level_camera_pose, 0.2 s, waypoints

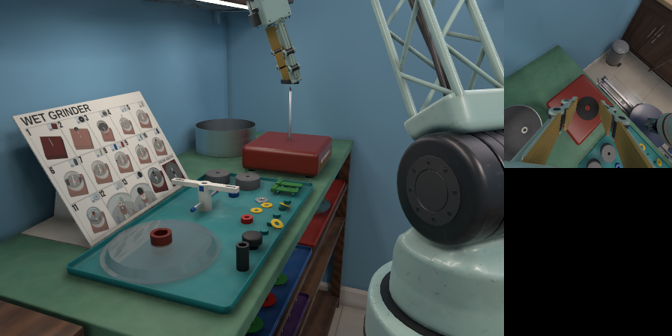R 118 102 1262, 35 93 10, 32 -2 -95, 55. Base. Camera 408, 0 31 95, 100 0 0
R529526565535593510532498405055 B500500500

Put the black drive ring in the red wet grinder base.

R531526572535593513534500406046
